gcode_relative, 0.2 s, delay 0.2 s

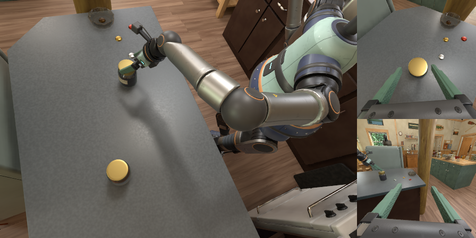R 365 -334 1149, 89 43 -17, 42 -91 -9, 80. L 629 239 1044, 60 -5 -80, -8 -100 0, 80. Camera 373 647 1633, 1 -44 -90, -91 -38 17

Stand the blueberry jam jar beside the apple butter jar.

T1 G91 G1 X0.0 Y0.1 Z0.0
T2 G91 G1 X5.7 Y-1.7 Z-13.6 A0.0 B-0.6 C-2.0 S80.0
